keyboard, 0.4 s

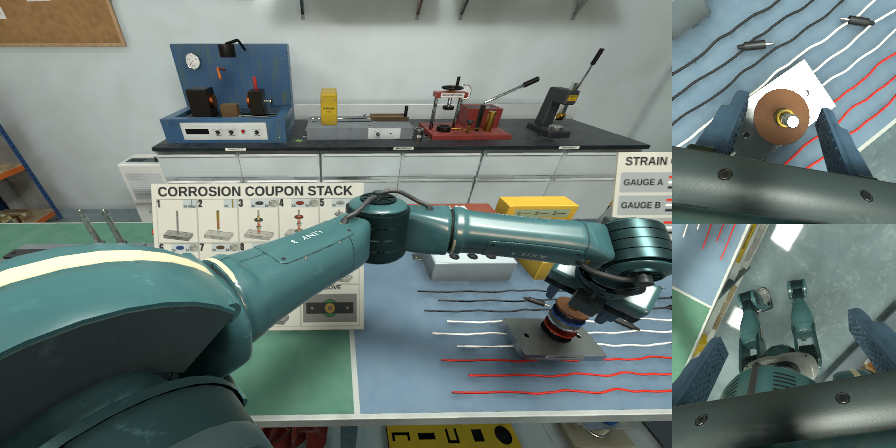R 292 51 55, 0 100 0, 72 0 -69, 110. L 424 386 319, 36 87 34, 67 1 -74, 62. Base. Head 44 34. Camera 500, 0 56 83, 100 0 0

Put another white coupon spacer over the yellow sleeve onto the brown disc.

L> a14 r67 w5 e2
